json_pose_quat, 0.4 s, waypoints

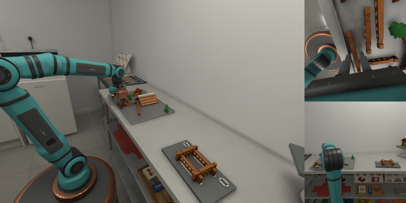R 450 6 32, 0 0 -100, 94 -34 0, 28. Camera -132 -738 473, 73 54 -42, 62 -79 5
{"arm": {"position": [0.450, 0.006, 0.032], "rotation": [0.001, 0.819, 0.574, 0.000], "gripper": 0.028}}

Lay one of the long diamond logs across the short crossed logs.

{"arm": {"position": [0.450, 0.005, 0.026]}}
